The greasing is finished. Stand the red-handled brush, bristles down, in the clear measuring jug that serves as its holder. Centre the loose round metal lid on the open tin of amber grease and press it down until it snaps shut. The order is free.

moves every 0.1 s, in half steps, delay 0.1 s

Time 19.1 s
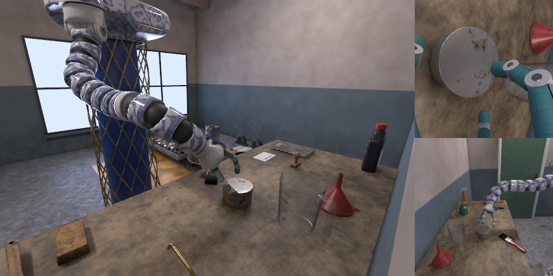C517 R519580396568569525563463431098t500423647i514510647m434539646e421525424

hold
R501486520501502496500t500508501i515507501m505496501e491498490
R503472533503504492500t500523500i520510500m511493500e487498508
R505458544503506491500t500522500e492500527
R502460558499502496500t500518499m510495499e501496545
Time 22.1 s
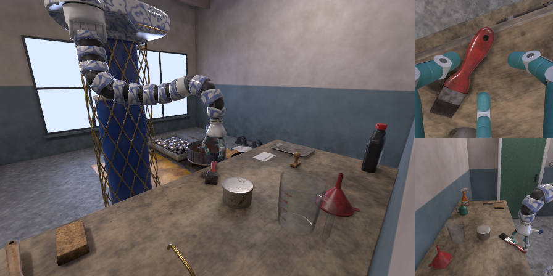C517 R509591467502600499599498489062t500461647i534520647m466519647e451521504

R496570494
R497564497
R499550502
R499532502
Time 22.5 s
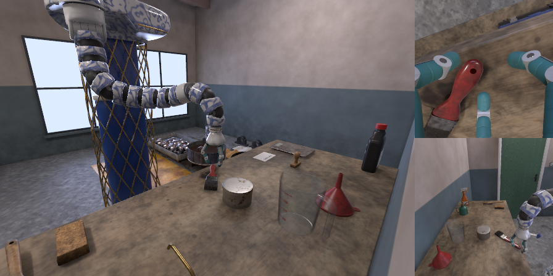C517 R508601466501600500599498490062t500461647i534520647m466519647e450527502

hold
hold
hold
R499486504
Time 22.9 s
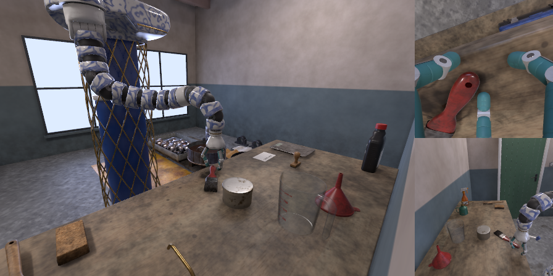C517 R508603466502600499599498490062t500461646i534520647m466519647e450528501

R499466504m500500499
R501442504
R501430504
R501432503
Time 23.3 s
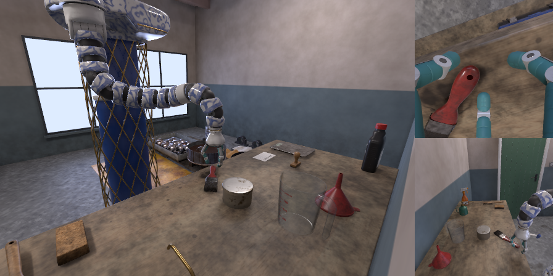C517 R508598466502600500599498490062t500461647i534520647m466519646e450526503

R501442504
R499462504m500500501
hold
hold
